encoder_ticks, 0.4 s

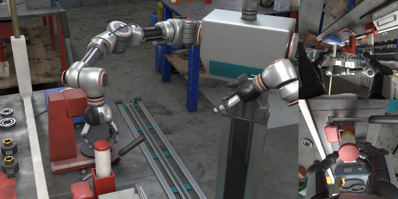R joints 102 30 -118 44 -62 79 52, 732 -312 272, 5 8 -100, -73 68 2, 49, tips 0 -32 144, 23 25 146, 0 35 147, -23 26 146. L joints 118 43 -124 107 -26 37 24, 509 38 397, -1 -77 -64, 100 -2 0, 76, tips 0 47 145, 23 -103 129, 0 -46 147, -23 -102 129. Torso joints 859. Base. Camera 1754 364 1074, -80 -38 -46, -43 90 0
3206,2389,703,2549,1337,2947,2645,49,0,-32,144,23,25,146,0,35,147,-23,26,146,3393,2538,637,3266,1747,2473,2325,76,0,47,145,23,-103,129,0,-46,147,-23,-102,129,859,0,0,2048

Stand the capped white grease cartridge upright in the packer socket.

3204,2389,704,2547,1337,2947,2642,53,0,-34,144,23,28,146,0,37,147,-23,29,146,3393,2538,637,3265,1747,2473,2325,76,0,48,145,23,-103,129,0,-46,147,-23,-102,130,859,0,0,2048
